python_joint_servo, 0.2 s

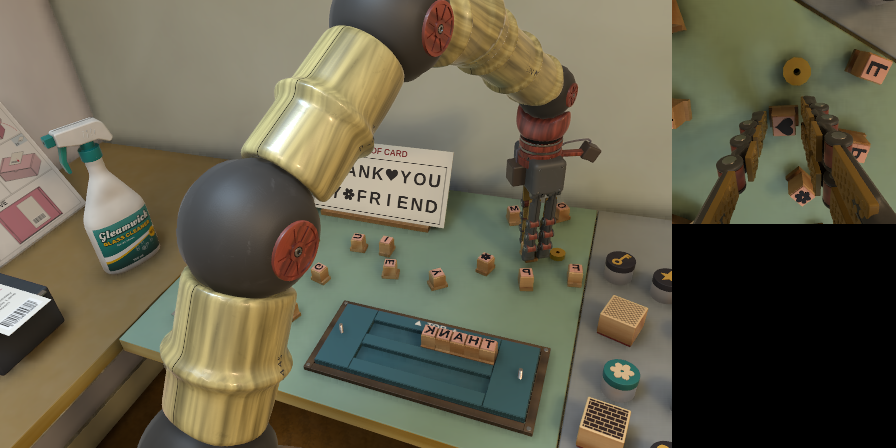R joints 35 27 24 74 0 55 -137, 577 -388 37, 0 0 -100, -98 -20 0, 33. Torso joints 132. Base. Camera -248 -199 675, 81 14 -57, 10 -99 -11
arm.servo_j([0.618, 0.477, 0.418, 1.285, -0.002, 0.958, -2.386])
arm.gripper.move(0.033)
torso.move(0.132)
base.move(0.000, 0.000, 0.000)

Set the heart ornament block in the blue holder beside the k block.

arm.servo_j([0.619, 0.478, 0.418, 1.284, -0.002, 0.960, -2.386])
arm.gripper.move(0.019)
